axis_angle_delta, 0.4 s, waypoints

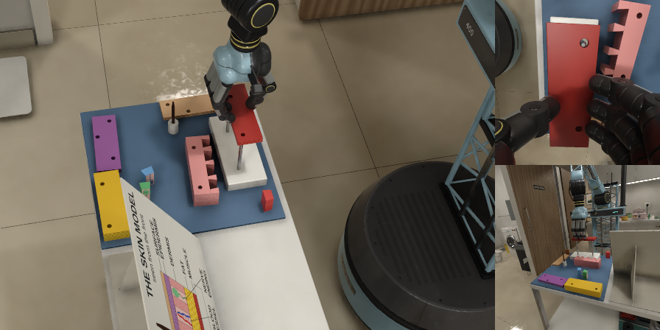R 708 -6 999, 2 0 -100, 100 2 2, 29, tips 0 -32 175, 30 21 178, 0 21 178, -30 21 178. Camera 1026 1064 2237, -19 -58 -79, -97 22 7

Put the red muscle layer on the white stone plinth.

position: 0.0 -0.3 -0.8; rotation: 0.03 -0.02 -1.00 0.5; gripper: 1.4; thumb: 0.0 1.7 -0.5; index: 0.0 -0.9 -0.3; middle: 0.0 -0.9 -0.3; ring: 0.0 -0.9 -0.3
